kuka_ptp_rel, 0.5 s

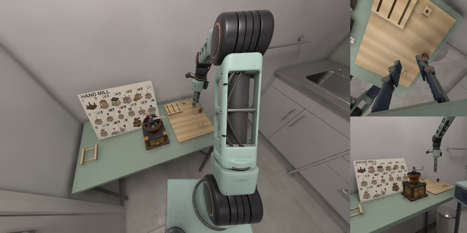R joints -3 36 -5 90 3 55 -68, 570 -3 150, -1 0 -100, 91 -42 -1, 42. Torso joints 378. Base. Camera -3 135 690, 64 0 -77, 0 -100 0

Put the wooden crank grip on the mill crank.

PTP_REL {A1 4.87, A2 10.44, A3 -0.44, A4 -7.83, A5 1.20, A6 -2.50, A7 -1.55}
